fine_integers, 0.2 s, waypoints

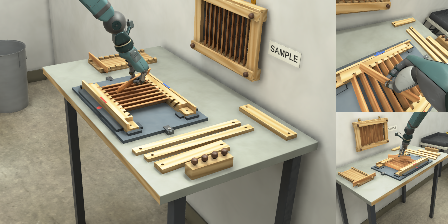R 670 -114 81, 9 50 -86, 43 -80 -41, 3, tips 15 38 124, 21 55 125, 4 55 125. Base. Camera -55 -1528 763, 46 76 -46, 86 -51 1
66987,-11391,8096,-25784,-5590,-2778,264,1496,3753,12392,2132,5506,12521,402,5528,12501,0,0,0

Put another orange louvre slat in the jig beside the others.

66208,-18416,8114,-25910,-2733,-2918,0,1585,4655,12120,2079,4897,12307,422,5164,12324,-12,0,-5
